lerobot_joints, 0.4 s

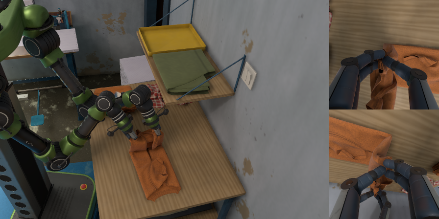R joints -33 17 123 142 107 62, 519 -7 1010, 25 22 -94, -72 69 -2, 0, tips 0 -5 141, 12 7 144, -12 7 144. L joints -21 30 102 8 -99 132, 634 52 1006, 23 32 -92, 44 -88 -20, 0, tips 0 5 141, 12 -7 143, -12 -9 145. Torso joints 588. Base. Camera 679 -888 2057, -1 72 -70, 100 8 6
{"right_j1.pos": -32.8, "right_j2.pos": 16.8, "right_j3.pos": 123.3, "right_j4.pos": 142.3, "right_j5.pos": 106.6, "right_j6.pos": 61.6, "right_grip.pos": 0, "right_thumb_x.pos": 0.0, "right_thumb_y.pos": -5.0, "right_thumb_z.pos": 140.7, "right_index_x.pos": 11.5, "right_index_y.pos": 7.0, "right_index_z.pos": 143.9, "right_middle_x.pos": -11.5, "right_middle_y.pos": 6.9, "right_middle_z.pos": 143.8, "left_j1.pos": -20.9, "left_j2.pos": 30.3, "left_j3.pos": 101.8, "left_j4.pos": 7.8, "left_j5.pos": -98.8, "left_j6.pos": 131.8, "left_grip.pos": 0, "left_thumb_x.pos": 0.0, "left_thumb_y.pos": 4.9, "left_thumb_z.pos": 141.0, "left_index_x.pos": 11.5, "left_index_y.pos": -7.0, "left_index_z.pos": 143.5, "left_middle_x.pos": -11.5, "left_middle_y.pos": -8.7, "left_middle_z.pos": 144.7, "t1.pos": 587.8, "forward.pos": 0.0, "left.pos": 0.0, "turn_left.pos": 0.0}

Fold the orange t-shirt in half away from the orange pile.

{"right_j1.pos": -24.1, "right_j2.pos": 17.0, "right_j3.pos": 123.2, "right_j4.pos": 147.9, "right_j5.pos": 105.5, "right_j6.pos": 59.2, "right_grip.pos": 0, "right_thumb_x.pos": 0.0, "right_thumb_y.pos": 9.0, "right_thumb_z.pos": 132.9, "right_index_x.pos": 11.5, "right_index_y.pos": -6.4, "right_index_z.pos": 137.7, "right_middle_x.pos": -11.5, "right_middle_y.pos": -5.7, "right_middle_z.pos": 137.6, "left_j1.pos": -25.7, "left_j2.pos": 37.5, "left_j3.pos": 88.7, "left_j4.pos": 3.1, "left_j5.pos": -95.1, "left_j6.pos": 135.6, "left_grip.pos": 0, "left_thumb_x.pos": 0.0, "left_thumb_y.pos": -9.8, "left_thumb_z.pos": 133.1, "left_index_x.pos": 11.5, "left_index_y.pos": 5.1, "left_index_z.pos": 137.9, "left_middle_x.pos": -11.5, "left_middle_y.pos": 7.0, "left_middle_z.pos": 137.4, "t1.pos": 587.8, "forward.pos": 0.0, "left.pos": -0.2, "turn_left.pos": 0.0}
